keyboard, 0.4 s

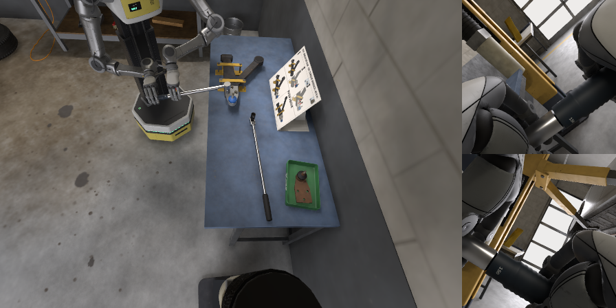R -360 958 877, 24 70 -67, 1 -69 -72, 5, tips 17 40 134, 25 61 135, 6 61 135, -11 61 132. L -256 951 908, 14 96 -24, -12 26 96, 7, tips 17 -39 134, 25 -62 135, 7 -62 136, -11 -62 131. Base. Camera 1025, 6 87 50, 100 -7 0

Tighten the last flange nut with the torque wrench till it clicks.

R> x5 L> x1 B 3 -18 1.4
